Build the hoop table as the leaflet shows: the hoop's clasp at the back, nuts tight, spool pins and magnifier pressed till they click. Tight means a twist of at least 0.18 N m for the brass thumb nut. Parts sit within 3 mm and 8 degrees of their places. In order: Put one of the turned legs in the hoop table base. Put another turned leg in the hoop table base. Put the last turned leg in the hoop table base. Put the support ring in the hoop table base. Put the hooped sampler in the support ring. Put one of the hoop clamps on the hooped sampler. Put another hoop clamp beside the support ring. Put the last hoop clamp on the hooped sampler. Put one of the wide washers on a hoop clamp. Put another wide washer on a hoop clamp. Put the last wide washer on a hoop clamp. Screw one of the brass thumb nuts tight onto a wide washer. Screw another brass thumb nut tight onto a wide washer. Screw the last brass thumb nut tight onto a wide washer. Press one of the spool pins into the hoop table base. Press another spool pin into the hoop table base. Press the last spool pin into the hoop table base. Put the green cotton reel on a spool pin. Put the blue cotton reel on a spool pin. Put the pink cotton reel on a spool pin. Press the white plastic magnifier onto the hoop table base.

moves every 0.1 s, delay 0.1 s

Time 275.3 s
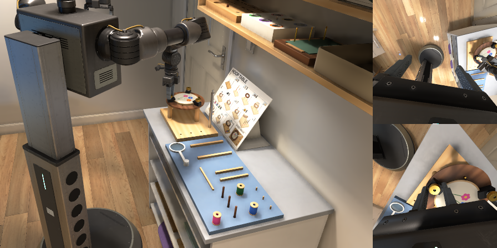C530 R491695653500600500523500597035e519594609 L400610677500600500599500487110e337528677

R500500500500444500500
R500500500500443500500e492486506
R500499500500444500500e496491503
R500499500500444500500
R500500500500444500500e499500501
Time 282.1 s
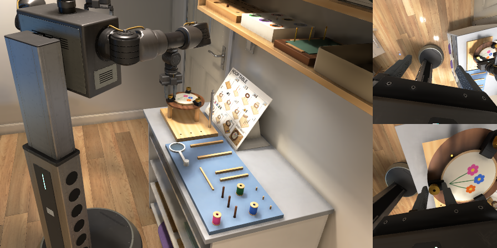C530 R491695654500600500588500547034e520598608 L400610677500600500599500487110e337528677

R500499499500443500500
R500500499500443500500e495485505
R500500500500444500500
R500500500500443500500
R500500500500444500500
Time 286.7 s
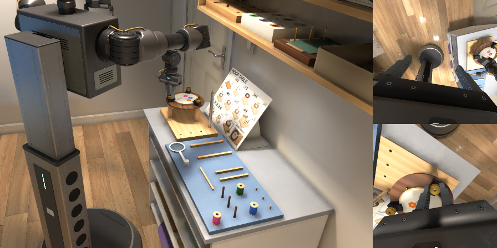C530 R490695653500600499417500556024e520600607 L400610677500600500599500487110e337528677

R501500501501557500500
R501500501500557500500e500498500
R501500501500557500500e500499500
R501500501500556500500e499497502
R501500501500557500500e499500502
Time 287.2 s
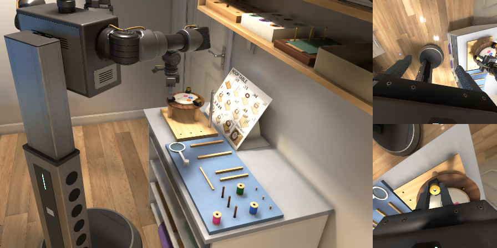C530 R490695653499600500505500600024e521602607 L399610677500600500599500487110e337528677

R501500500500557499500e500501500
R500500501500557500500e499500502
R500500501500558500500e500500500
R500500501500559500500e499499501
R501500501500558500500
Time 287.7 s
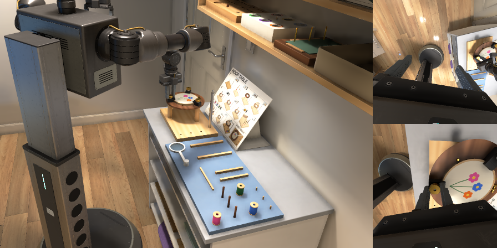C530 R490695653500600500588500548025e521601607 L400610677500600500599500487110e337528677

R501500501500557500500e500500500
R501501500500546500500e500497501
R501500500500524499500
hold
hold
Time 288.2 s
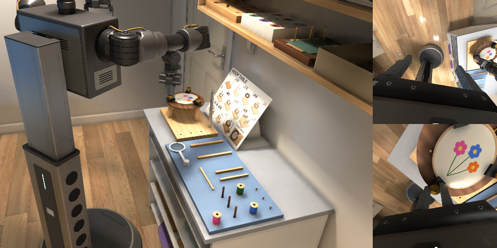C530 R490695654500600500598500479025e520601607 L399610677500600500599500487110e337529677

hold
R500500500500501500511
hold
hold
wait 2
R500500499
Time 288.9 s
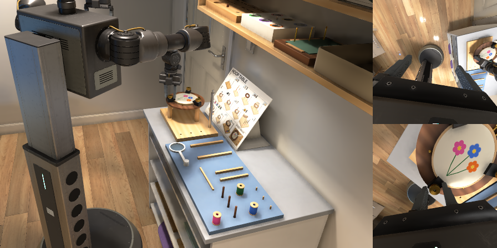C530 R491695654500600500597500478036e520601607 L400610677500600500599500487110e337528677

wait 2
R500500500
R500498499
R499489492501500500500
R498480482e512483489
R497484466502500500500e518480481 Le501499501
R495495452503500499500e522489474
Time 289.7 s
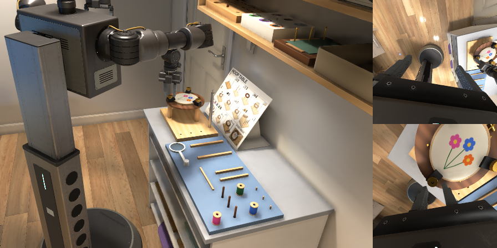C530 R490689648501600501598500478036e523598604 L400610678500600500599500487110e337528677

R495503444503500499500e524502469
R497504444503500500500e521505469
R500505444502499500500
R504504445502499500500
R508505445502500499500
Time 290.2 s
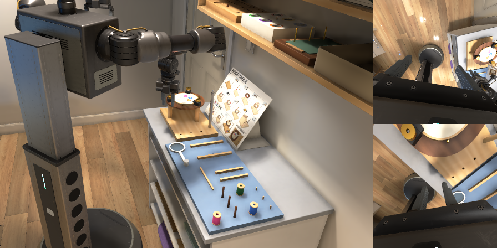C530 R490691620502600507598500479036e535597589 L400610677500600500599500487110e337529677

R512506445503500499500
R516506447503500499500
R520507447503499500500
R523508450503499500500
R524508450503500499500
